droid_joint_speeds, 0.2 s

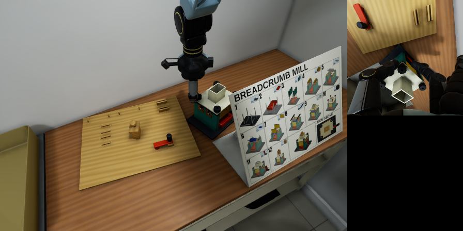R joints -11 40 -10 108 10 31 24, 710 25 146, 5 -2 -100, 87 -50 5, 30, tips 0 -28 176, 30 125 156, 0 25 178, -30 125 157. Torso joints 628. Base. Camera 220 311 653, 62 -25 -74, -45 -89 -8

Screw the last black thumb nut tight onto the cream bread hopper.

[0.02, -0.11, 0.01, 0.24, 0.00, -0.13, -0.03, 0.81, 0.000, 0.000, 0.000, 0.000, 0.000, 0.000, 0.000, 0.000, 0.000, 0.000, 0.000, 0.000, 0.000, 0.000, 0.000, 0.00]
